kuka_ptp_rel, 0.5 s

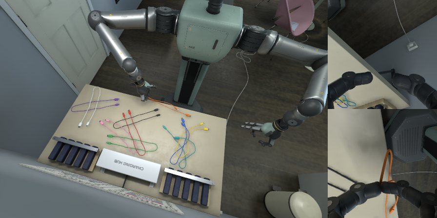R joints 99 73 -122 132 -60 -3 -29, 334 -264 70, -5 25 -97, -99 10 8, 0, tips 0 -10 129, 23 88 140, 0 5 131, -23 87 140. L joints 107 84 -113 109 -69 3 -14, 469 441 139, 20 -16 -97, 64 77 0, 25, tips 0 22 129, 23 -103 129, 0 -21 131, -23 -103 129. Torso joints 770. Base. Camera 858 -48 966, -46 -8 -89, -26 96 5

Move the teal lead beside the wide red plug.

R: PTP_REL {A1 -8.27, A2 3.55, A3 0.60, A4 -7.46, A5 4.27, A6 -1.69, A7 -10.97}
L: PTP_REL {A1 -0.25, A2 0.01, A3 0.31, A4 0.00, A5 -0.07, A6 -0.01, A7 0.00}
L: GRIP(24.8)
